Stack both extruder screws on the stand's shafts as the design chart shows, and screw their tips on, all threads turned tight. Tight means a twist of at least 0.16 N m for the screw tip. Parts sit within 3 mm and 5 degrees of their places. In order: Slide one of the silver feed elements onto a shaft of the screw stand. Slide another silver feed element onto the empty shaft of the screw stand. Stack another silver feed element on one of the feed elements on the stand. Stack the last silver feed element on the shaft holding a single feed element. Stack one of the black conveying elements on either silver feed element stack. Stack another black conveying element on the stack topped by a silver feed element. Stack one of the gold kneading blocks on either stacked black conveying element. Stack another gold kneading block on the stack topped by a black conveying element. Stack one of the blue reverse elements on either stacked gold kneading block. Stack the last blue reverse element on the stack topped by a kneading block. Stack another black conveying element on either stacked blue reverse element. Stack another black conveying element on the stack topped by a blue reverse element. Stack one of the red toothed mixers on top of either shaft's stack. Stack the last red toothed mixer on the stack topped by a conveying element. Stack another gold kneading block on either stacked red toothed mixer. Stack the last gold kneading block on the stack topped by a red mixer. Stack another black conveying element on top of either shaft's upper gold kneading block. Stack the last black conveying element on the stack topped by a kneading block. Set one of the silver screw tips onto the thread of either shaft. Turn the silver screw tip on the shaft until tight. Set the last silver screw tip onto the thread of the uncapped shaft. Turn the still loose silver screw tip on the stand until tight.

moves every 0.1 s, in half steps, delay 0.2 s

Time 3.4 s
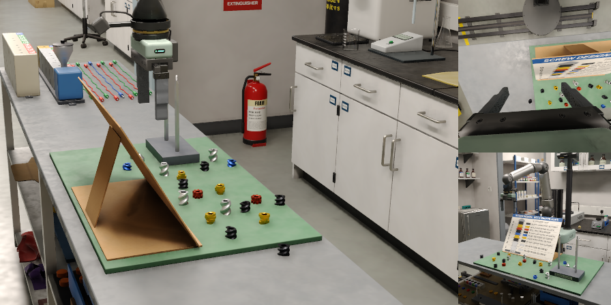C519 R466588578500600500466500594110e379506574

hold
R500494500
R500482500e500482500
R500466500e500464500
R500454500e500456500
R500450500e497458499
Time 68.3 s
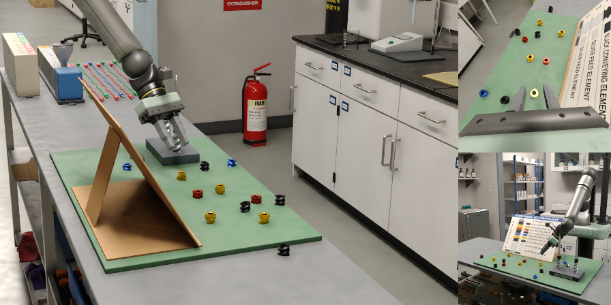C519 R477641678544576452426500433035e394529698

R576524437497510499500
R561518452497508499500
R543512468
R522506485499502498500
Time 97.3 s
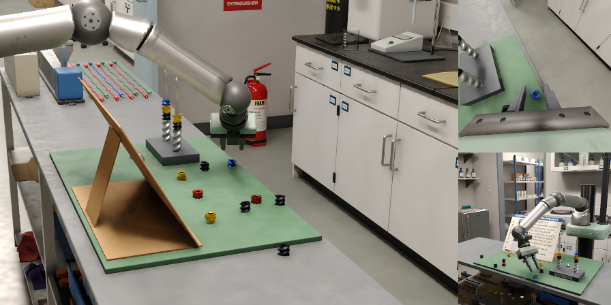C519 R505650711500573568600500500035e426563665

R500534500
R500526500
R500516500
R500508500500500500465
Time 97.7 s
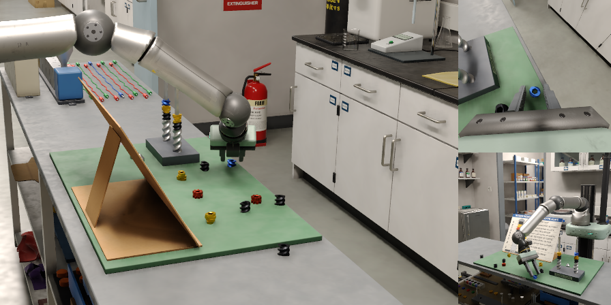C519 R505657711500573568600500500035e427569664

R500504500
hold
hold
R500498500
R500482500
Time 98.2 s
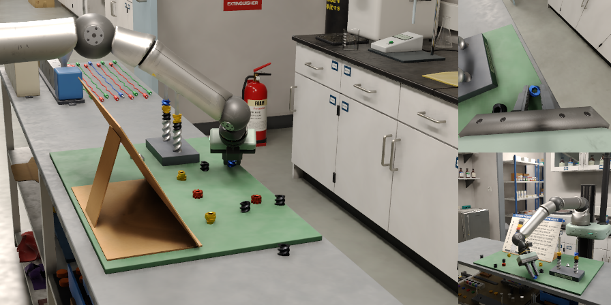C519 R505658711500573568600500500022e427570664

R497462499
R493434498
R488412498
R477396496
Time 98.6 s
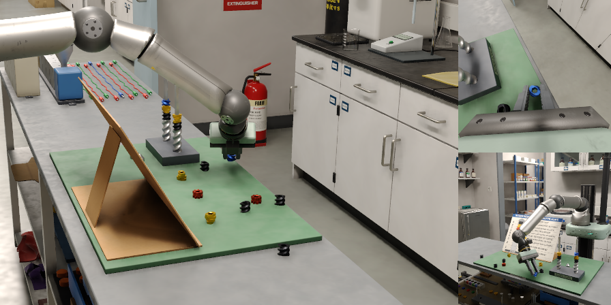C519 R504652710500573568600500500022e426566664

R465390492e464394508
R453388491e454390510
R443394492
R432402497
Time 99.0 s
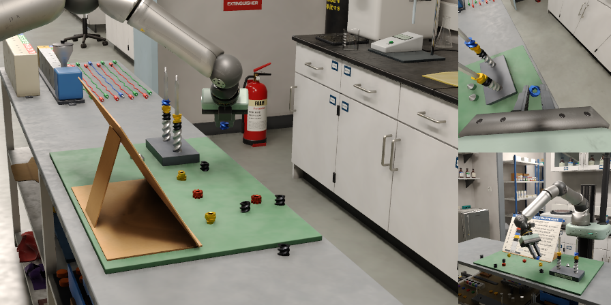C519 R497626709500573568600499500022e418539665

R425408500
R419416507500496500500
R418426515
R432444518
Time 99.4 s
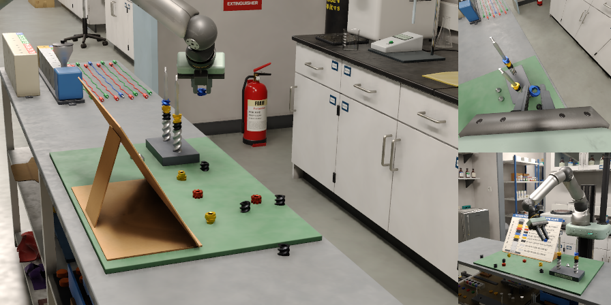C519 R481606709500573568600499501022e403517665

R450462520
R473482513499500503500
hold
hold
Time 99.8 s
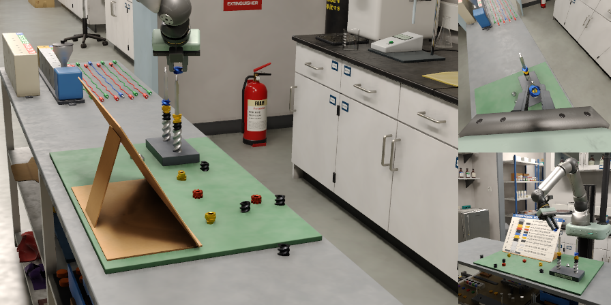C519 R469597713499573568600500501022e393507665

hold
hold
hold
R500502517
R499506535
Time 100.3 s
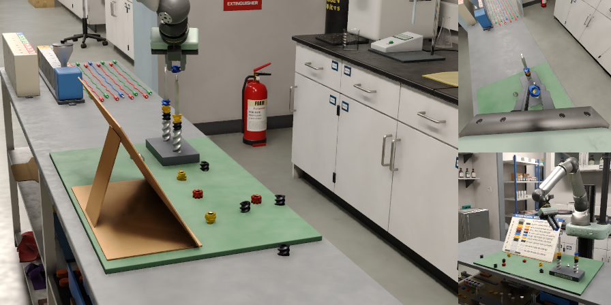C519 R469597713499573568600500501022e393507665

R498512533
R499514520
R501520508
R499526503
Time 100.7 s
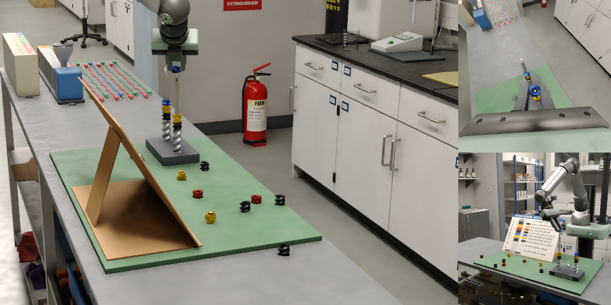C519 R469599719499573568600500501022e394509668

R500530500
R500534500
R500544500
R499556498
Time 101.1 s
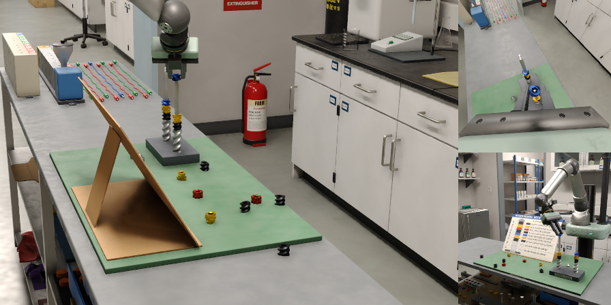C519 R469606719499573568600500501022e396511668

R500566500
R500572500e529536512
R500562500
R500544500
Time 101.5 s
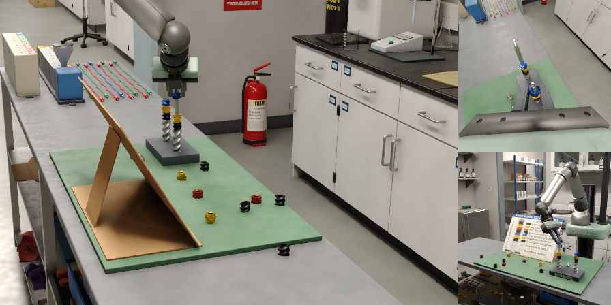C519 R469620719499573568600500502022e402518670

R500524500
R500512500500500500514
hold
hold
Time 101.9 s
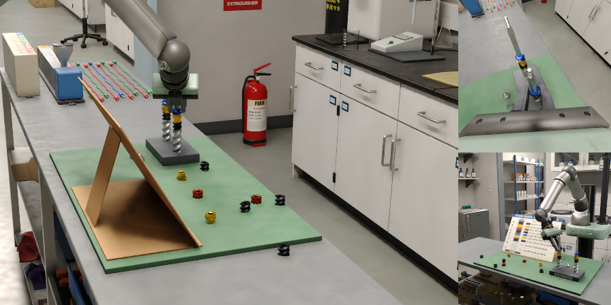C519 R469626719499573568600500501030e405521670

hold
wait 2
R501506480497506499500
R502514461496516500500
R512524448492526501500
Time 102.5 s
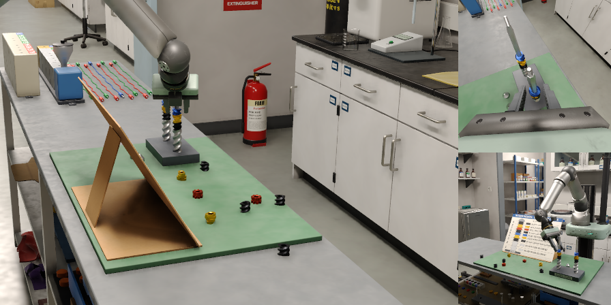C519 R469626719499573568600500501036e405521670

R522536446488532503500
R535548454486536503500
R548554464486538503500
R558556477486538503500
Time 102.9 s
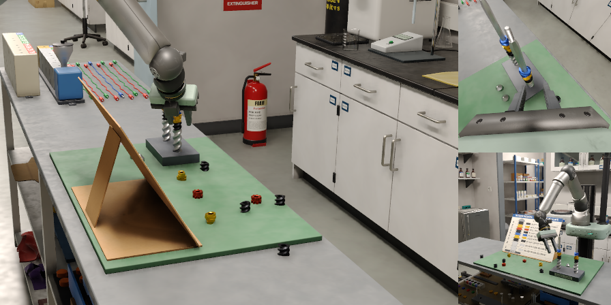C519 R474634706514579560597500477036e405521669

R559554485488534503500
R548544492491526504500
R535532495494518502500
R517516500
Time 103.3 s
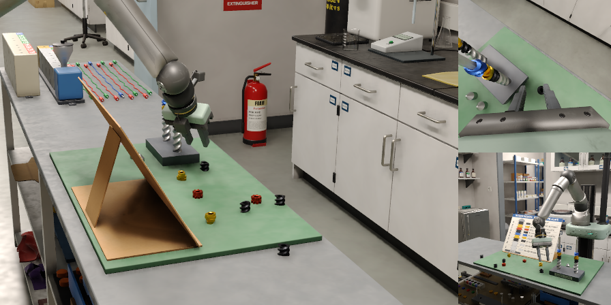C519 R486646703525584548589500454036e410530674

hold
hold
R500500500
R500502500
R500512500
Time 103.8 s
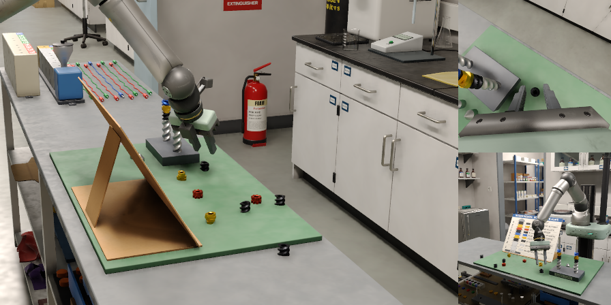C519 R488648702527585546587500450036e411532674

R499524498
R497534499
R498536501
R500534500
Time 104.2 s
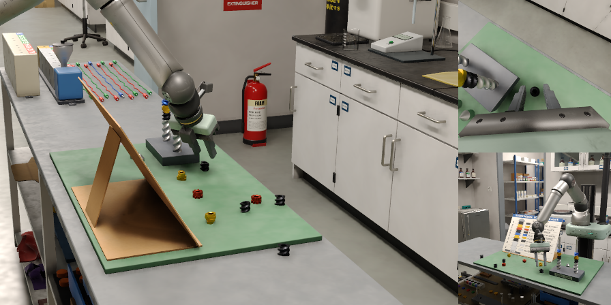C519 R488652702527585546587500450036e413535674

R499526498
R500516500
R500508500500500500465
hold
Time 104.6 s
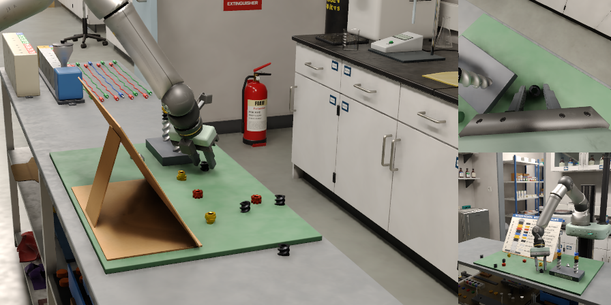C519 R488658702527585546587500450036e415538674

hold
hold
hold
hold
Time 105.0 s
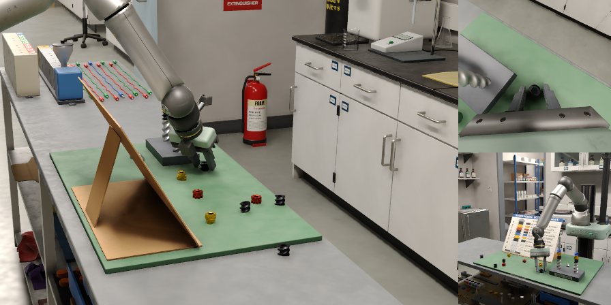C519 R488658702527585546587500450022e415539674

R500496500
R501482502e491488510
R501460502
R502434506
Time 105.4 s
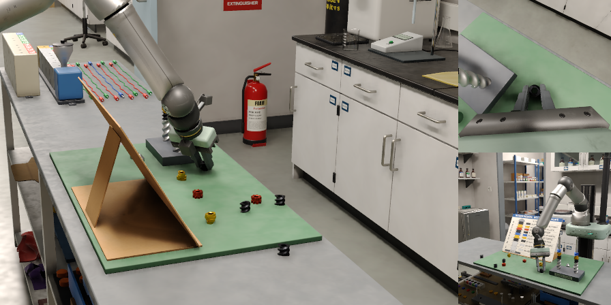C519 R488657702527585546587500451022e414538674

R504410511498502501500
R505392524
R506384532500502500500
R503384540
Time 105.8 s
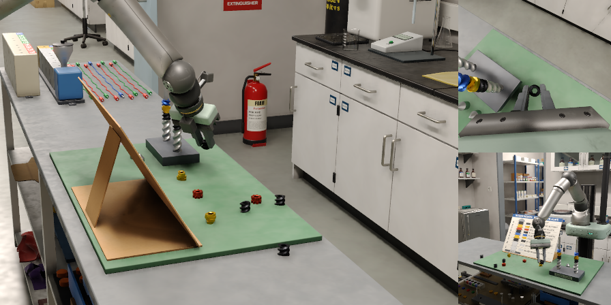C519 R489638705527585546586499450022e407527677

R496388549500504500500
R483394561
R469402568500502500500e436460530
R446420571500502500500e429458528
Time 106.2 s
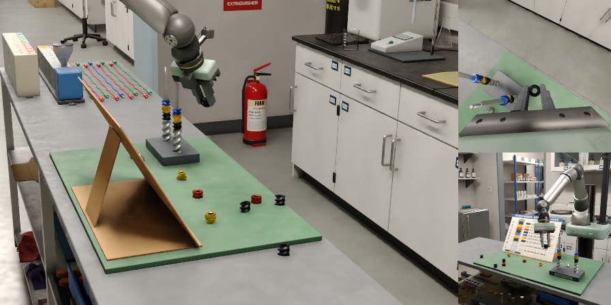C519 R487613716528585545585500448022e395516681

R426438573
R413456567
R407474558500502500500
R419488545
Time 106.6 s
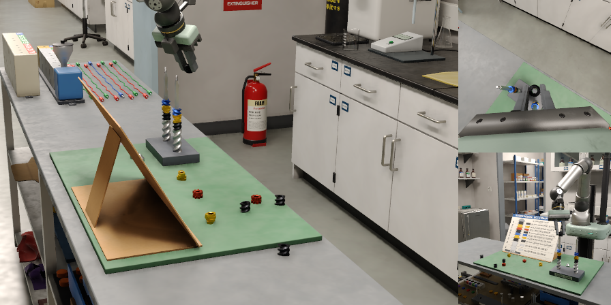C519 R472599731529585545585499447022e378506685

R439496531
R467502515
hold
hold
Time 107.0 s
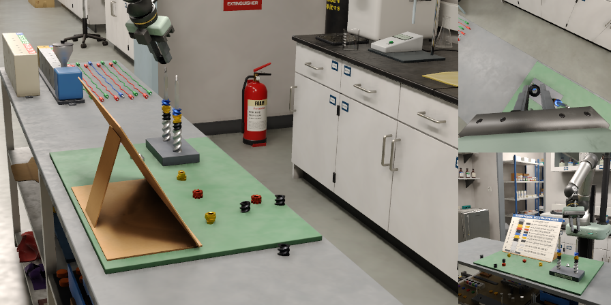C519 R459598738529585545584499446022e369501685

hold
hold
R507502512
R516504524
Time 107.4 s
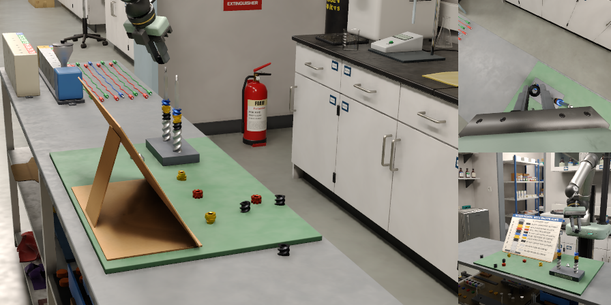C519 R459598738529585545584499446022e369501685

R513510523
R507514512
R504520505
R503526501
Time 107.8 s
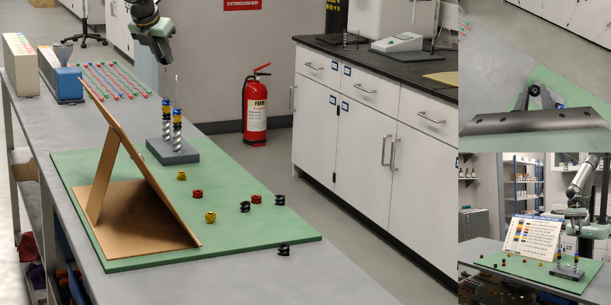C519 R461599742529585544584499446022e371503688

R502530499
R499532498
R498540501
R500546500
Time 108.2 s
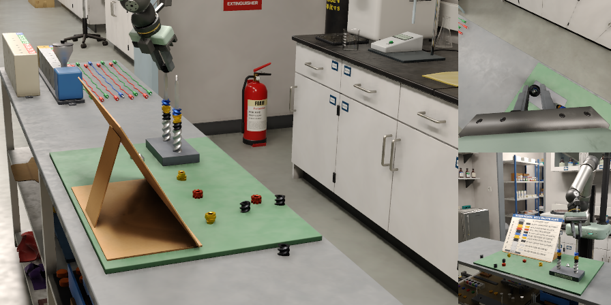C519 R461605742529585545584500446022e373505689

R500554500
R500558500
R500550500
R500536500
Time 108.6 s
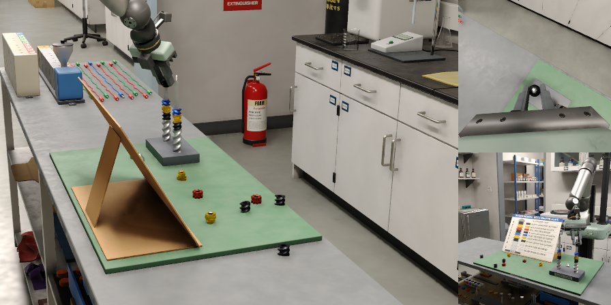C519 R461618742529585545584499446022e379510691

R500520500
R500510500501500502513
Re497504508
R500500500500500500500
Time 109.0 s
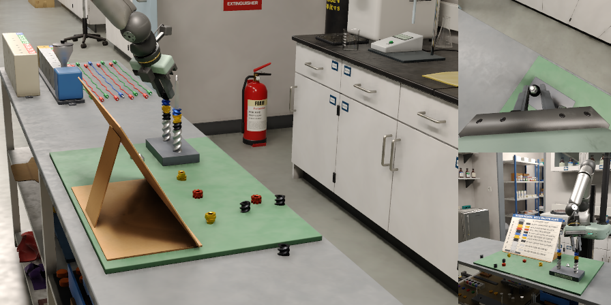C519 R461623742529585545584500446022e382512691

hold
hold
hold
hold
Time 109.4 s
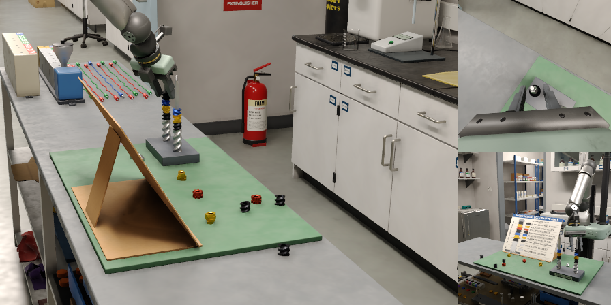C519 R461623742529585545584500446035e382512692

R488492481
R476482460
R470474430502500499500
R473478405
R490490388504498499500
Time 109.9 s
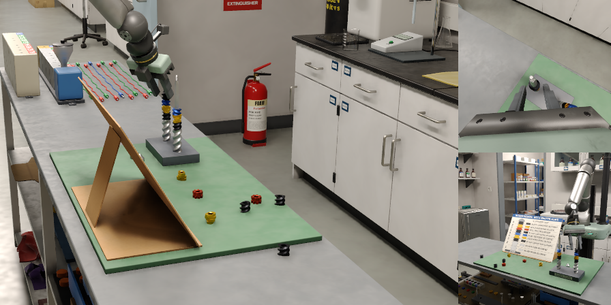C519 R458620736529585545584500446035e379507685

R509502382505498496500
R528516381505498496500
R538522386506498498500
R550530392506498498500
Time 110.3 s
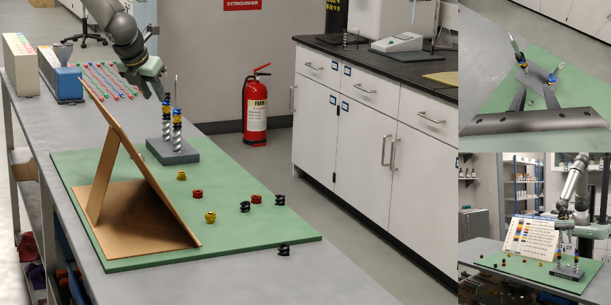C519 R457619712530582548585499447035e383502671

R559532395506498498500e562536471
R564534397503498497500
R566536401503498497500
R569538404505500496500
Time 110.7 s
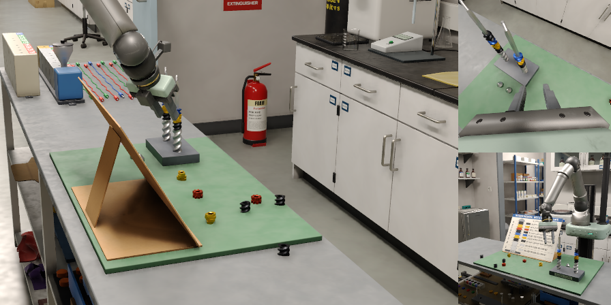C519 R467624691531580551585500448035e392507665

R572538405506500498500
R573538407506500498500
R575540408505498496500
R576540410505498496500
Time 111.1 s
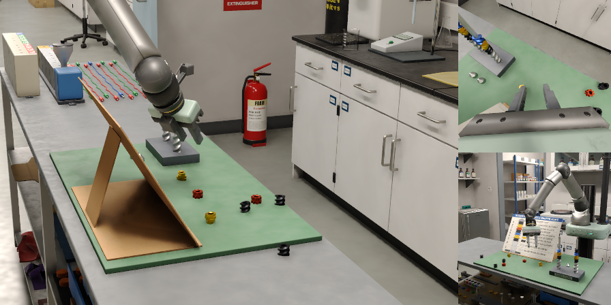C519 R485633667532577555586500449035e410522653

R577540411505500496500e551586450
R573536417
R566534428503500497500
R552526443
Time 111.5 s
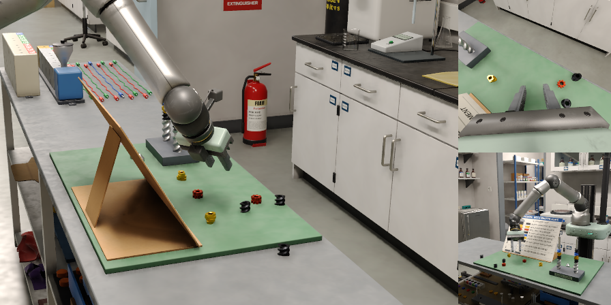C519 R501642647533575558587500450035e422541642

R536518460
R519508482501500497500
R506502493
hold
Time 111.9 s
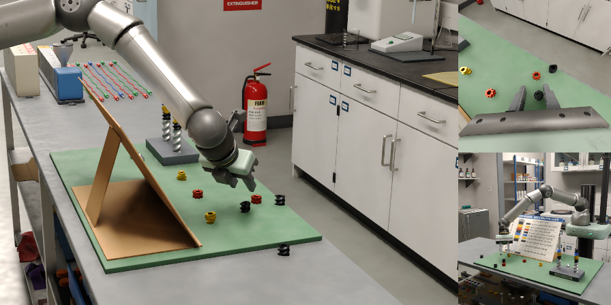C519 R511647636534573559587500450035e425552634

hold
R501510502
R500522500
R500534500
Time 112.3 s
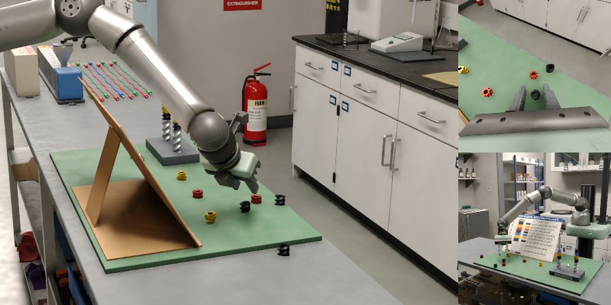C519 R512647636534573559587499450035e426553634

R498540501
R498534501
R500524500
R502516499
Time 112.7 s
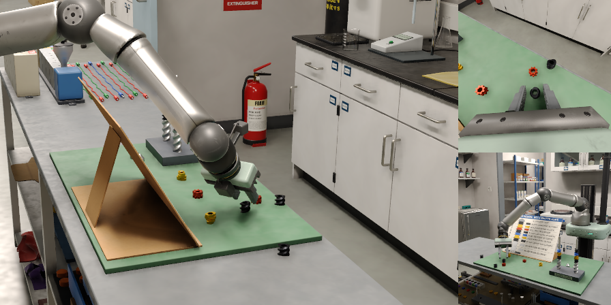C519 R511655636534573559587500450035e427558633

R502510499500500500465
hold
hold
hold
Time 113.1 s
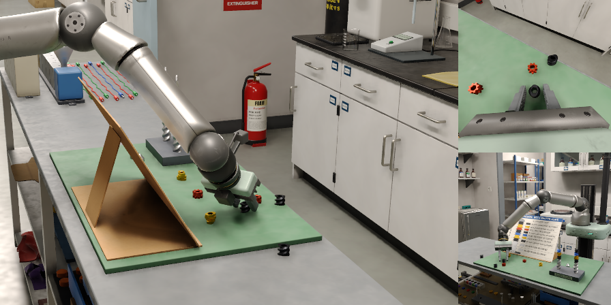C519 R512658636534573559587500450023e427560632

R500496500
R498482501
R497462503
R492436512
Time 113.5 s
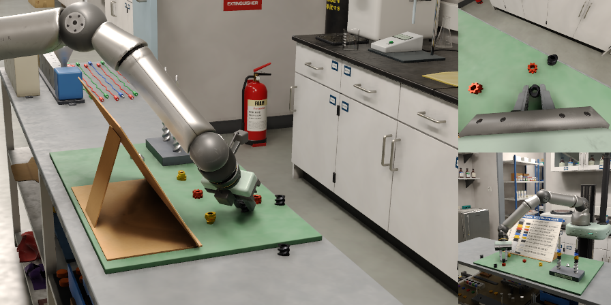C519 R512656636534573559587499450022e427558633

R486418525e480428532
R475408545e473414545
R464408562
R458416573
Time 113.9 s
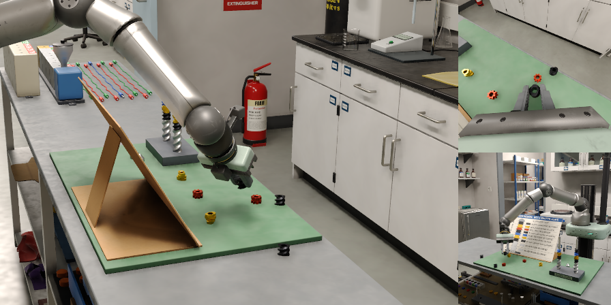C519 R508640642535573559587499450022e423543639

R453426581
R449436589
R448440592
R449446593
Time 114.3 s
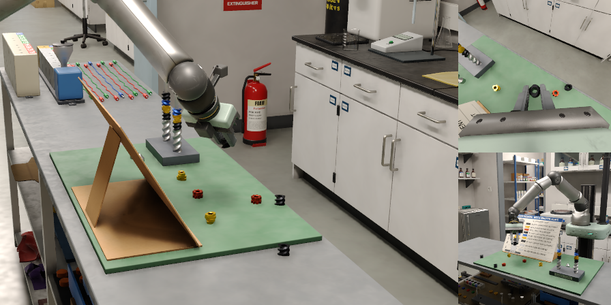C519 R498623659535573559587499450022e412524649

R447450594e441442547
R443452596
R444454598
R446456597
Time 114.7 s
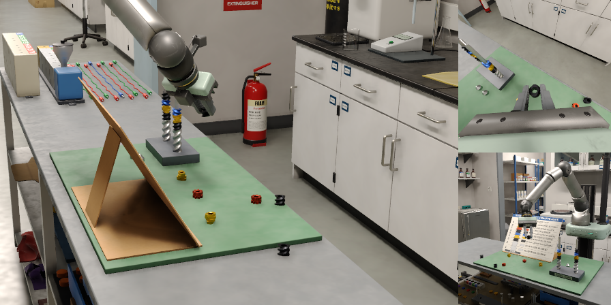C519 R486612680535573559587499450022e398510659

R446458597501498502500
R445458595
R447460590
R457468575
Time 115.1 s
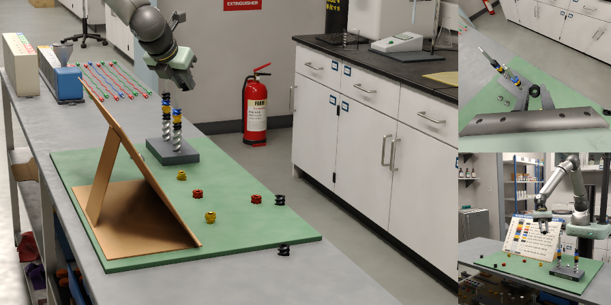C519 R474602701534573560587500451022e385501664

R468478556
R483488528
hold
hold
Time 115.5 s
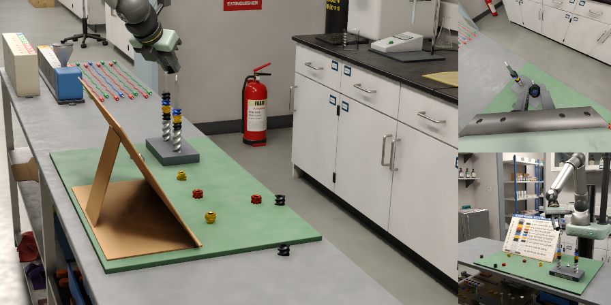C519 R466597713534573559587500451022e377497666

R502500499
hold
hold
R511502517
R520506533
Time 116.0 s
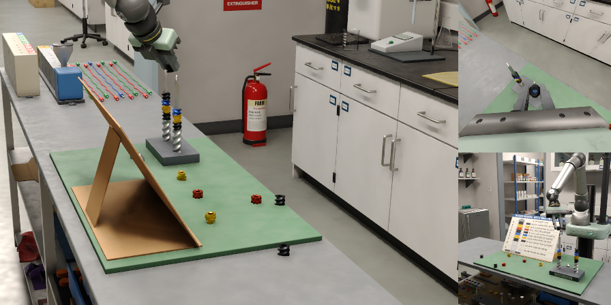C519 R466597713533573560587500451022e377497666

R517512532500498500500
R510514520
R504520509
R503524503
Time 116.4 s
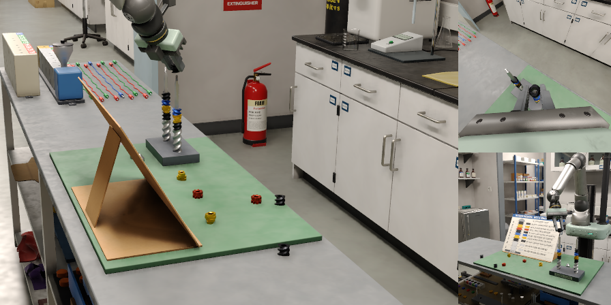C519 R470599718533573560588500452022e380500669

R501530497e511512513
R499534498e513514512
R498540501
R500546500
